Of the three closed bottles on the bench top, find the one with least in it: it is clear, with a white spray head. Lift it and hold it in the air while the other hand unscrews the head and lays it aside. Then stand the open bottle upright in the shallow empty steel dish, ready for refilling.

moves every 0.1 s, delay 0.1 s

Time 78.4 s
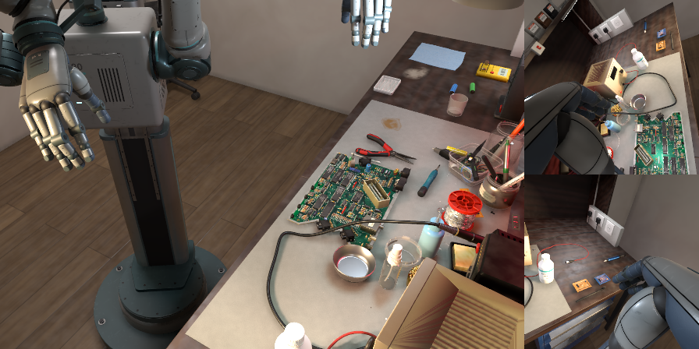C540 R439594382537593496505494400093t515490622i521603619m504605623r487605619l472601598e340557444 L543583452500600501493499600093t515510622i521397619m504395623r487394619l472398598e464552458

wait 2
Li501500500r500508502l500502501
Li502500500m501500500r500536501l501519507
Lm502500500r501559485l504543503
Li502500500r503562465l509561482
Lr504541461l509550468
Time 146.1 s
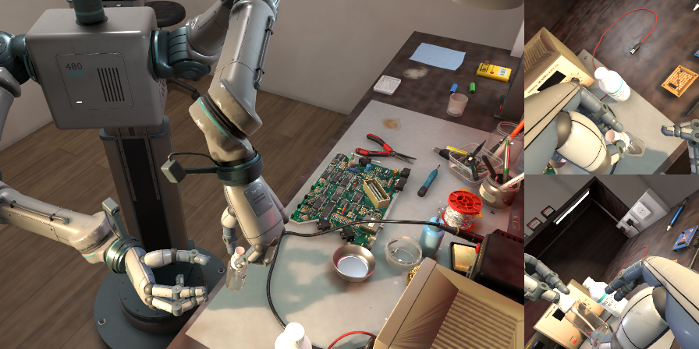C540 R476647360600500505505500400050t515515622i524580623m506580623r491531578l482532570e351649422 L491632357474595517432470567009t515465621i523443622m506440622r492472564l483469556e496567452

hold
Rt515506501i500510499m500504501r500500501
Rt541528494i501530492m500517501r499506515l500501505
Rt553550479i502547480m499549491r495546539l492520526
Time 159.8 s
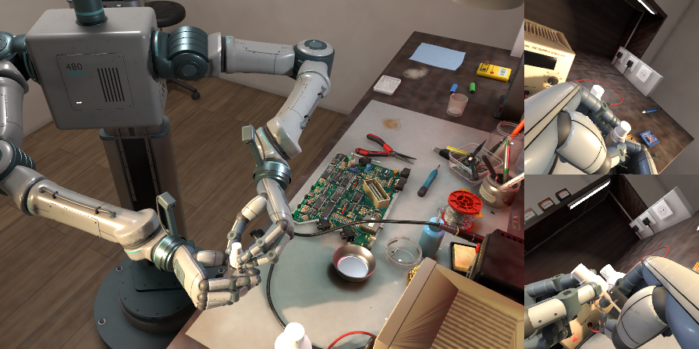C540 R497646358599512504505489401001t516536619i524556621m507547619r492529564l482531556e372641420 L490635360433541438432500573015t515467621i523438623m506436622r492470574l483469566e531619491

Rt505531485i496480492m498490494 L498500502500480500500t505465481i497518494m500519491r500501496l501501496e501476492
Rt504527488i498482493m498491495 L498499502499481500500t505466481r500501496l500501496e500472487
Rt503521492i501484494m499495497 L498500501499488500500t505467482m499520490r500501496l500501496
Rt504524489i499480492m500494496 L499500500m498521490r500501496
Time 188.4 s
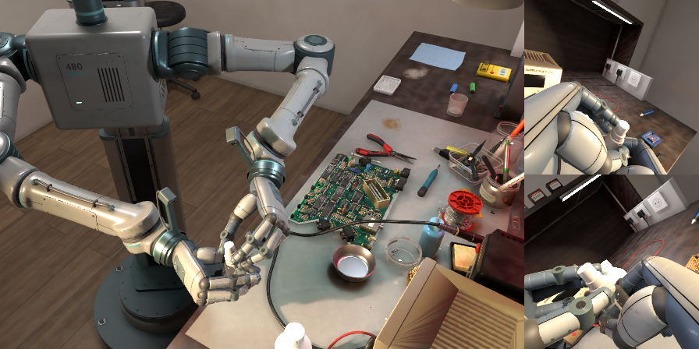C540 R496646359599515505505497400002t514536621i523556621m506549620r492529563l482530556e371634417 L487635361438549439439520577022t515472622i524435623m506433623r492469578l482468570e531617491

Lt500495500i500505499m500505500
Lt500496498i499500500m500502499
Lt501486495i499504499m499506497r500501497l501500498
Lt502477490i498509497m499510495r500501496l501501496
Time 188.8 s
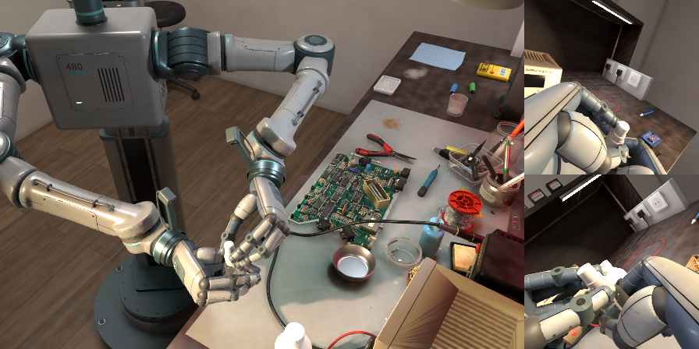C540 R496646359599515505505497400001t514536621i523556621m506549620r492529563l482530556e371634417 L487635361438549439440520577018t515470623i524438623m507436623r492469578l482468570e531617491

Rt503510497i499494498m499497498 Lt503475490i498512497m499513495r500501496l502501496
Lr500501496l502501496
Lt502478491i499510497m500512495r500501496l502500496
Rt502508498i499496499 Lt501484494i499508498m500509496r500501496l501501496
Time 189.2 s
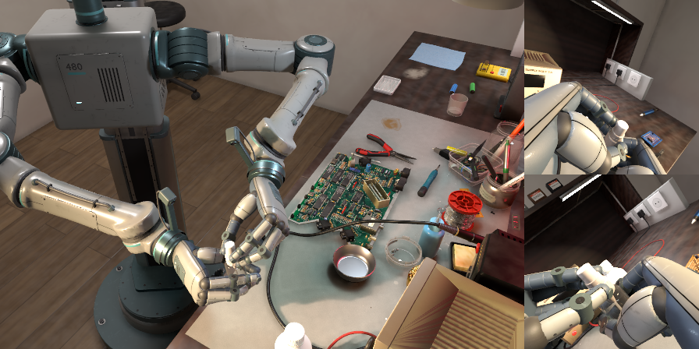C540 R496646359599515505505497400001t515536621i523554621m506549620r492529563l482530556e371634417 L487635361438549439440520577015t516468622i523439623m506436623r492470574l483469565e531617491

Rt500503499i500499500m500499500 Lr500501496l501501496
Rt500499500i500501500m500501500l500500501 Lt500484494i499507498r500501496l500501496
Rt500497500i500502500m500503500l500500501 Lr500501496
Rt500496500i500504501m500505500l501500500 Lr500501496
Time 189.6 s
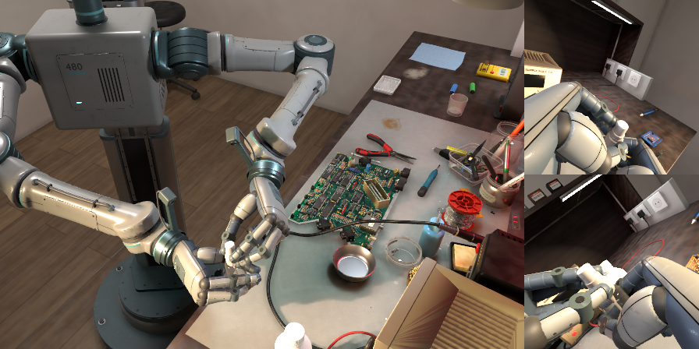C540 R496646359599515505505497400004t514534621i523556622m506550621r492529563l482530556e371634417 L487635361438549439440520577016t516468622i523439623m506436622r492471570l484470561e531617491

Rt501491500i500509501m500515501r500500504l501500505 Lr500501496l500499499
Rt501490501i500512501m501516502r500501510
Rt501495501i500509501l500501510
Rt500500501i500504500r500501505l500501506 Lr500500497l500499499
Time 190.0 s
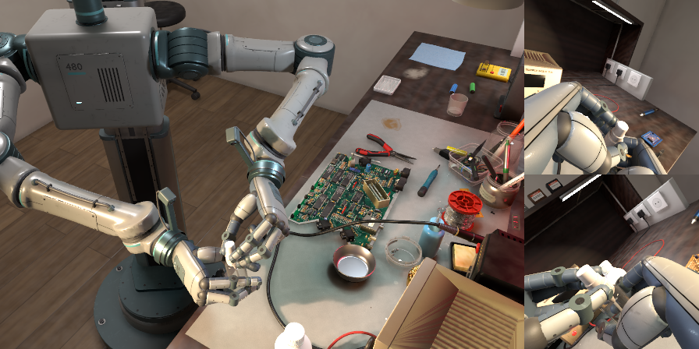C540 R496646359599515505505497400026t515525621i523567623m506565622r492529570l482530561e371634417 L487635361438549439439520577015t516468622i523439622m506436622r492472567l483470558e531617491

Rr500501503l500502507
Rm500501500r499501504l500502506
R499500500500500499500r499501505
R497501500501500498500r499502505l500501502 Lr499499498
